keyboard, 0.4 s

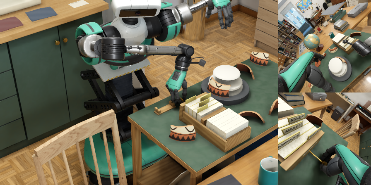R 165 1201 1661, 23 97 3, -67 18 -72, 11, tips 15 33 124, 23 59 125, 6 59 124, -10 43 56, -22 42 51. L 318 912 1848, 0 100 0, -46 0 89, 96, tips 15 12 123, 21 -106 124, 4 -106 125, -13 -107 122, -28 -104 102. Base. Camera 1235, -1 57 82, 100 2 0

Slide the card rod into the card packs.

R> d20 s26 x11
